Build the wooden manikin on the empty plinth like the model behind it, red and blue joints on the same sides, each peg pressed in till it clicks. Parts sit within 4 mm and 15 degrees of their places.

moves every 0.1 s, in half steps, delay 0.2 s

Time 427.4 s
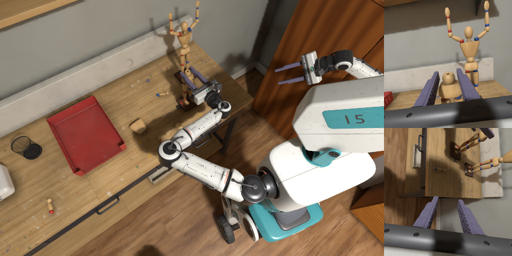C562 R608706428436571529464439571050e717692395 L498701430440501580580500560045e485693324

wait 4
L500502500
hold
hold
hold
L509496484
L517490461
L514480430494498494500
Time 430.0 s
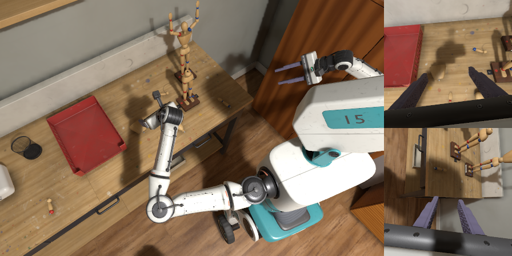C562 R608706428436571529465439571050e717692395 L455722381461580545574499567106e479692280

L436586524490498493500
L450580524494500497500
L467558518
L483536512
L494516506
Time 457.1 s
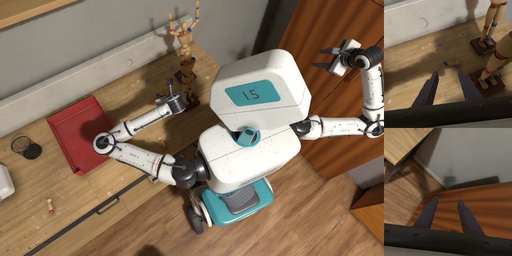C562 R649684434491571570542439567050e688696354 L474729416475571566593500536050e426697337

hold
R499500501
hold
L500500500500498500500
hold
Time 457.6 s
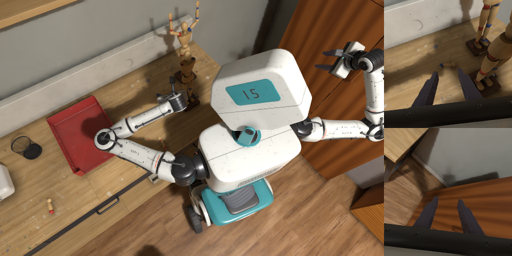C562 R650684433492571570543439566050e688695353 L475729417476571566594500535050e426697338

hold
L496498518500500497500
L492496537498496490496
L487502546494484469500
L483510547489474445494
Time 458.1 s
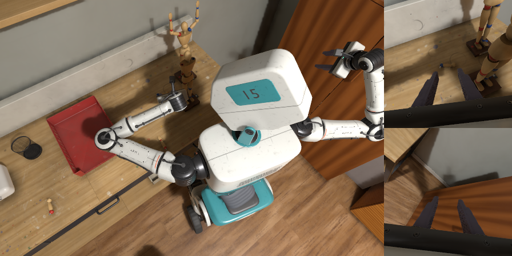C562 R650684433492571570543439566050e688695353 L474729419476571566593498536050e427697339

L478514540484466433500
L477516533480460431500
L481518529474458434500
L484520523469456437500
L484522520463454440500
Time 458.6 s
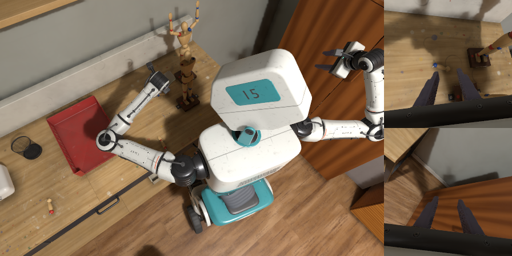C562 R650684433492571570543439566050e688695353 L469732430503587549566461564044e427701340

L483526517459452444500
L483528517453452450500
L485532516451454453500
L488538513452460460500
L489542512458466471500
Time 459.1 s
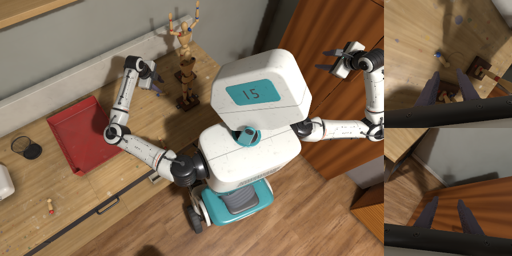C562 R650684433492571570543439566050e688695353 L465739436536591521509474596044e435703352

L496538510473480485500
L500532506490492496500
L500520503
hold
hold
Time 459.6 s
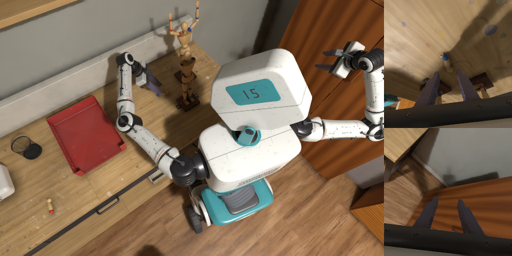C562 R650684433492571570543439566050e688695353 L464748438550586507486500599044e441705361

L500500500500498500500
hold
hold
hold
hold
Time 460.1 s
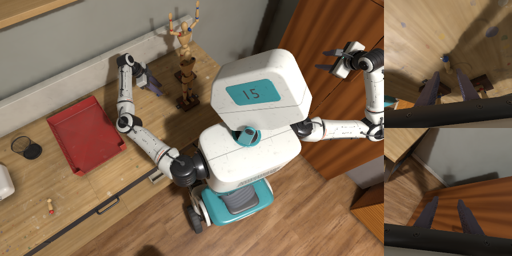C562 R650684433492571570543439566050e688695353 L464749438550586507485500599044e441705360

L506516500500502500500
L511534500
L513540501e498512496
L513536501500500500460e498512496
L508526500500500500460
L504516501500500500460
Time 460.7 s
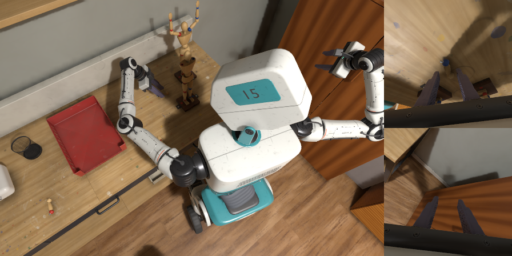C562 R650684433492571570543439566050e688695353 L467756438550586507486500599044e441708360

L501506501
L503502500500500500462
L500500500
hold
hold
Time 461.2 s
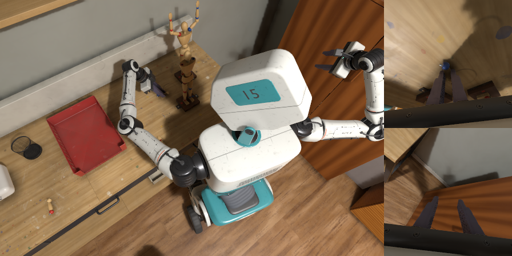C562 R650684433492571570543439566050e688696353 L467759438550586507486500599015e441709360

hold
hold
hold
L501498499
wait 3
L500482500
L501458499
L506426500
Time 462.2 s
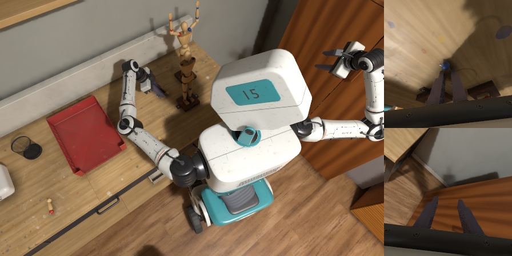C562 R650684433492571570543439566050e688696353 L468758438550586507486500599015e441709359

L511400503
L517382502503498500500
L521380501506498500500e499442504
L523380502511496500500
L524380504514492500500
